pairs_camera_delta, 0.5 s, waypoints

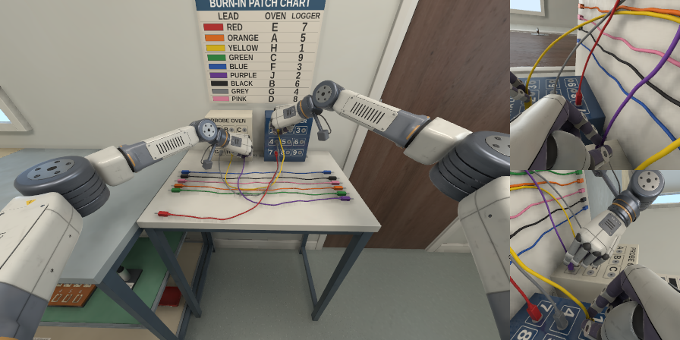R 88 -143 645, -6 19 98, -100 5 -7, 0, tips 16 37 124, 16 55 126, 6 44 73, -10 41 65, -22 39 59. L -43 -62 706, 9 19 98, -99 -7 11, 0, tips 23 -39 124, 16 -59 125, 7 -44 67, -10 -42 60, -21 -41 54. Base. Head 0 34. Camera 399, 0 -83 -56

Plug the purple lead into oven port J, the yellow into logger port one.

R: position x=+0 y=+0 z=+3 rotation rx=-0.1 ry=+0.0 rz=+0.0 thumb thumb_x=-1 thumb_y=+1 thumb_z=+0 index index_x=+0 index_y=-2 index_z=-1 middle middle_x=+0 middle_y=+0 middle_z=+0 ring ring_x=+0 ring_y=+0 ring_z=-1 little little_x=+0 little_y=+0 little_z=+0 | L: position x=+2 y=+6 z=-5 rotation rx=+0.1 ry=-1.9 rz=-1.3 grip=+10 thumb thumb_x=-8 thumb_y=+9 thumb_z=+0 index index_x=+0 index_y=-5 index_z=+0 middle middle_x=-1 middle_y=+0 middle_z=+5 ring ring_x=+0 ring_y=+2 ring_z=+5 little little_x=+0 little_y=+2 little_z=+6 | base forward=+0 left=+0 turn_left=+0.0 | head pan=-0.1 tilt=+0.0
